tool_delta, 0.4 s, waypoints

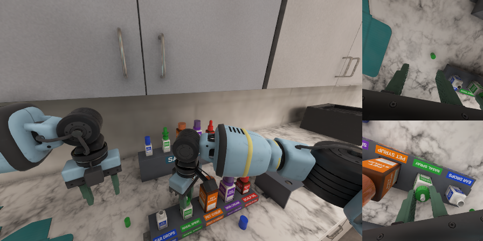R 17 381 284, 0 100 0, -59 0 -81, 26. L -216 310 247, 0 100 1, 87 0 49, 52. Base. Camera 473, 0 34 94, 100 0 0

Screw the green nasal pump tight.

R499501501500500578495 L500500500500500500500 B500500500
